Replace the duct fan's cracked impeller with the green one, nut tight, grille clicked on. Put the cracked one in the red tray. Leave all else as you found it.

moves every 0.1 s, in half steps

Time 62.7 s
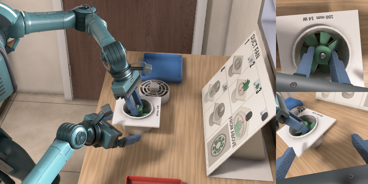C538 R490709480560543567573505432110e417701382 L500722510534593485460500408030e452677587

R472494559512472477500e497516508
R478498544509480481500e500510507
R487500525505488489500e502504504
R495500511
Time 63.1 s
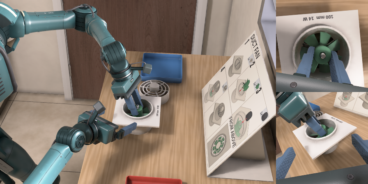C538 R486709488555533577581500442110e417704383 L500722510534593485460500408030e452677587

R499500504501498498500
R500500503500498500500
R500500500
hold
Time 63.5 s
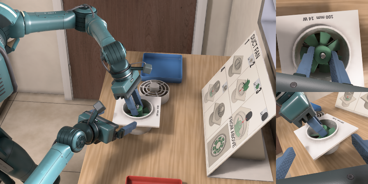C538 R486709488554533578582500443110e418703383 L500722510534593485460500408030e452677587

hold
R507502510 L500502500500500500518
R517506525
R532510548
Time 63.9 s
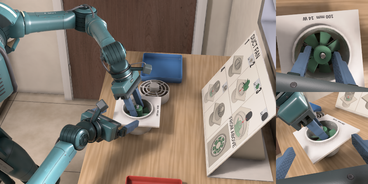C538 R488710492554533578582500443110e420705385 L500723510534593485460500408046e452677587

R543514563 L500498500
R543518563 L500488500
R532522551 L500474503
R519528529 L497456508502500501500
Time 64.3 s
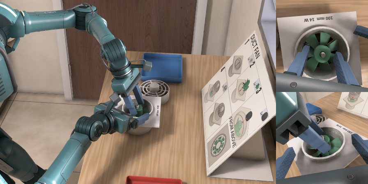C538 R496714504554533578582500443110e428710398 L500719511534593485460500408048e452676587

R507530510 L493446520503500507500
R502526501 L485458551507498515500
R500522500 L479478584509496519500
R500526500 L476494601509496521500
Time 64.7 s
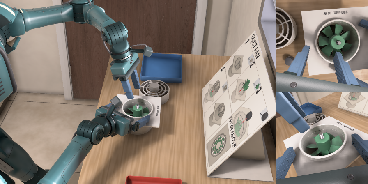C538 R497716505554530578582500443110e427713400 L496711523524597490462500408048e450671593

R500534497 L476502604509498521500
L477516600509498521500
L479534591508496523500
L485558561508496523500
